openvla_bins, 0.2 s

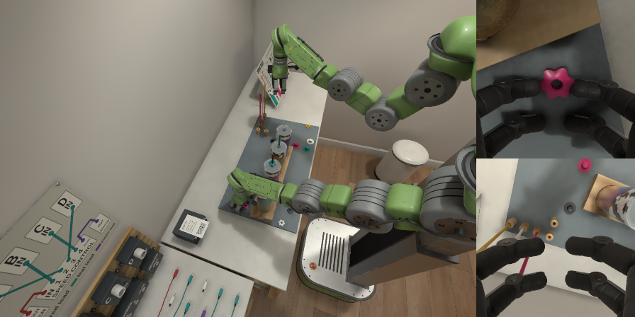R 196 -334 1062, 9 58 81, 1 81 -59, 17, tips 18 -16 130, 18 16 131, -18 17 131, -18 -17 130. L 23 230 1084, 9 58 81, -67 63 -38, 23, tips 18 19 130, 18 -20 130, -18 -16 128, -18 16 128. Base. Camera 1022, -8 -58 -81

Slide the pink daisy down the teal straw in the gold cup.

128 128 128 128 128 128 34 128 128 128 128 128 128 128 128 128 128 128 128 123 120 117 128 128 128 17 128 127 127 128 128 128 128 128 128 128 128 128 128 128 128
